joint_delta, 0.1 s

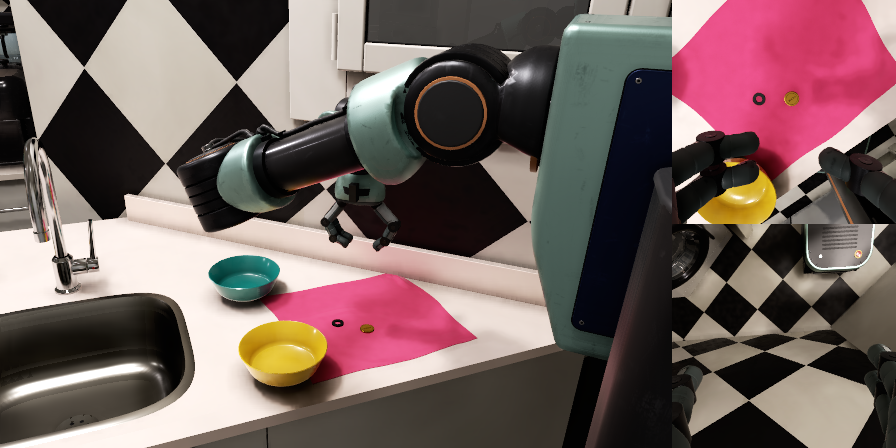R joints -21 136 122 -60 49 119, 411 -361 299, 0 0 -100, 0 100 0, 126, tips 0 -75 146, 12 74 147, -12 74 147. L joints 0 65 108 -113 97 -71, 414 460 183, 1 -3 -100, 5 -100 3, 42, tips 0 34 133, 12 -25 131, -12 -25 131. Torso joints 898. Camera -446 142 627, 84 36 -40, 40 -92 2

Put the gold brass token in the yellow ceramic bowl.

L491418473411497474491t500493497i500502500m500502500
